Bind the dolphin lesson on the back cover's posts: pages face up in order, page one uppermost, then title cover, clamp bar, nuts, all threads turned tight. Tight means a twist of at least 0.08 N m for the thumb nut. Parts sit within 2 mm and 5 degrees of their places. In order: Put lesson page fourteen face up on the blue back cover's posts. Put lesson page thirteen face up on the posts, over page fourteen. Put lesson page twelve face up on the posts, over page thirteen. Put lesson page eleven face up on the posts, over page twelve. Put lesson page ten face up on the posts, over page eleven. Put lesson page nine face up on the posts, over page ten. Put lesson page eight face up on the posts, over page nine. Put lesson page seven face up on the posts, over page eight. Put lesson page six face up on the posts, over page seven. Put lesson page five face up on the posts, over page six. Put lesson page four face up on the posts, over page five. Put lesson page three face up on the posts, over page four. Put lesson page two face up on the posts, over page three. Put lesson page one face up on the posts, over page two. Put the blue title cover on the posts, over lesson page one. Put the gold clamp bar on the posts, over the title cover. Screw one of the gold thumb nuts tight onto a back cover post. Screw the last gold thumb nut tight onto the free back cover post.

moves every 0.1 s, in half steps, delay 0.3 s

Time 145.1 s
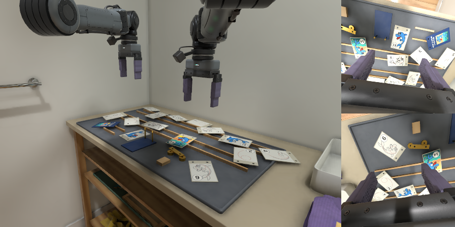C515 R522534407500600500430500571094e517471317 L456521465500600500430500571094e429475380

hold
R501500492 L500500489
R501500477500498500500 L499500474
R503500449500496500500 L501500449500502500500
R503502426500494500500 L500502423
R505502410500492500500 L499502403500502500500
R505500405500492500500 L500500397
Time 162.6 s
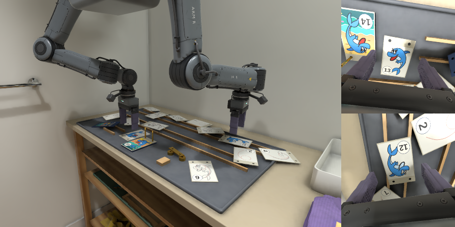C515 R569573451500600500444500417094e512508394 L452578466500600500434500575089e371495469

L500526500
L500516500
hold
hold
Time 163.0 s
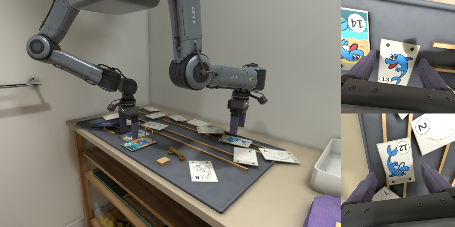C515 R569573451500600500444500417094e512508394 L452587466500600500434500575089e373495461

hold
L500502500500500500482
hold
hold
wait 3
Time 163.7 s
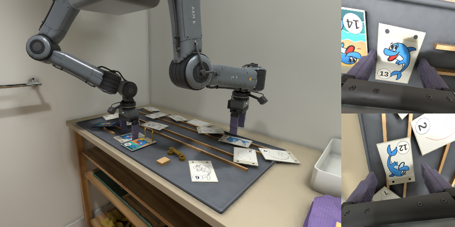C515 R569573451500600500444500417094e512508394 L452588467500600500434500575089e373495461

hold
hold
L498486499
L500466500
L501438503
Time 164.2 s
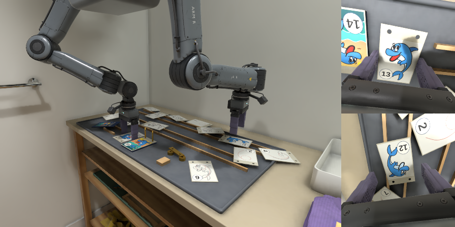C515 R569573451500600500444500417094e512508394 L452588467500600500434500575079e373495461

L506418502500504500500
L514432503500524500500
L523460507500546500500
L529482507499556502500
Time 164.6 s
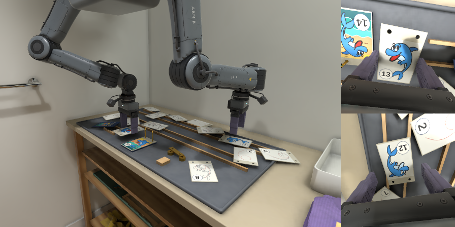C515 R569573451500600500444500417094e512508394 L452576467500600500435500576079e371495473

L531492503499558502500
L529498503500560500500
L525500501500560500500
L522500498500558500500
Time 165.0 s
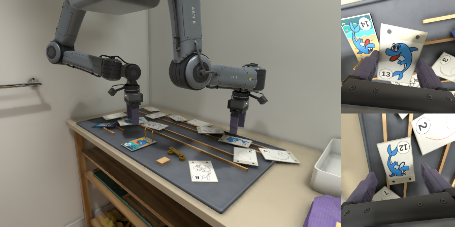C515 R569573451500600500444500417094e512508394 L458570468500600500470500595079e377498489

L520500497498560499500
L519500497498560499500
R498500499 L516500491501558498500
L516500491501558498500
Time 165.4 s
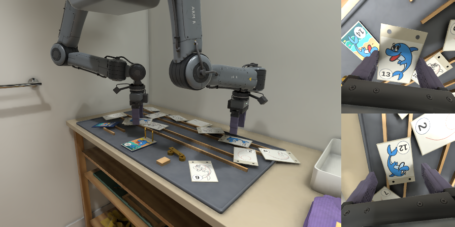C515 R569573451500600500444500417094e512508394 L463570468500600500516500599079e379500489

L514500491500560500500
L510500485500560500500
L507500483500558500500
L504500484500558500500
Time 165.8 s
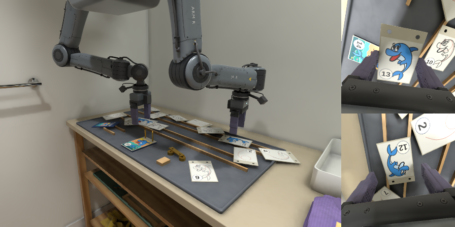C515 R569573451500600500444500417094e512508394 L467570466500600500564500577079e382501490

L504500480500558500500
L501502477500560500500
L499502476500560500500
L497502475500558500500
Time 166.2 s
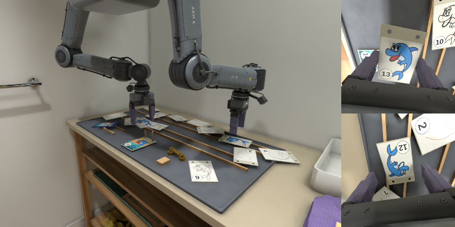C515 R569573451500600500444500417094e512508394 L468570462500600500591500541079e384501491

L496504473500558500500
L493504469500560500500
L490502466498560499500
L488502465497558501500
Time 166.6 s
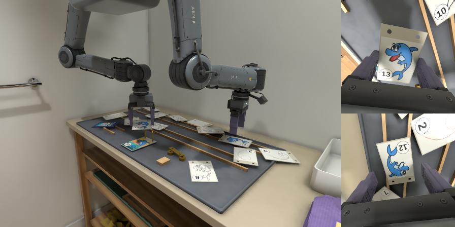C515 R569573451500600500444500417094e512508394 L467571456500600501600500495079e386502494

L487502463499558502500
L485502462500558500500
L484502464500554500500
L486502471500540500500
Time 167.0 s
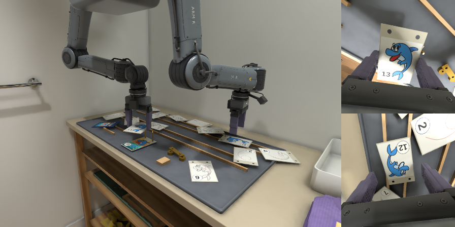C515 R569573451500600500444500417094e512508394 L465572447500600500587500451079e390503496

L491500479500524500500
L497500492500512500500
L499500497
hold
